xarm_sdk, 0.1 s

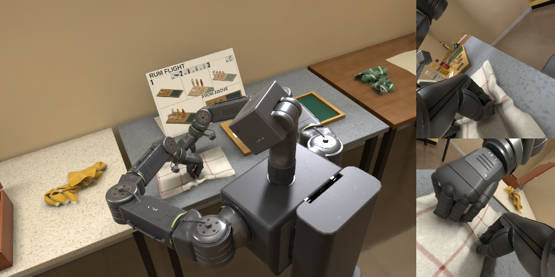R 585 -66 14, 0 1 -100, 27 96 1, 1, tips 12 26 106, 18 39 104, 3 42 105, -11 38 102, -23 40 92. L 491 -36 13, -1 -1 -100, 27 96 -1, 1, tips 12 -27 105, 18 -40 105, 3 -41 105, -11 -40 103, -24 -41 91. Base. Camera -339 480 991, 63 -45 -64, -64 -77 -9
right.set_servo_cartesian([585.0, -65.8, 13.6, 179.5, -0.1, 164.2])
right.set_gripper_position(14)
right.move_thumb(12.1, 26.4, 105.6)
right.move_index(18.0, 39.2, 104.5)
right.move_middle(3.3, 41.5, 105.1)
right.move_ring(-10.7, 38.0, 101.8)
right.move_little(-23.0, 40.0, 92.2)
left.set_servo_cartesian([491.1, -35.8, 13.4, -179.3, -0.2, 164.2])
left.set_gripper_position(9)
left.move_thumb(11.9, -26.9, 105.0)
left.move_index(17.5, -39.6, 104.6)
left.move_middle(3.2, -41.2, 105.3)
left.move_ring(-10.8, -39.5, 102.7)
left.move_little(-23.7, -41.4, 91.5)
base.move(0.0, 0.0, 0.0)

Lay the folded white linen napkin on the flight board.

right.set_servo_cartesian([585.9, -66.1, 10.0, 179.4, -0.2, 164.2])
right.set_gripper_position(0)
right.move_thumb(13.2, 43.2, 100.9)
right.move_index(17.1, 34.1, 102.1)
right.move_middle(3.3, 37.8, 103.9)
right.move_ring(-10.7, 37.8, 101.7)
right.move_little(-23.1, 40.3, 92.0)
left.set_servo_cartesian([491.5, -35.6, 10.6, -179.1, -0.4, 164.3])
left.set_gripper_position(0)
left.move_thumb(13.9, -41.4, 101.2)
left.move_index(16.6, -34.6, 102.8)
left.move_middle(3.2, -37.6, 103.6)
left.move_ring(-10.6, -38.7, 102.3)
left.move_little(-23.5, -39.9, 91.3)
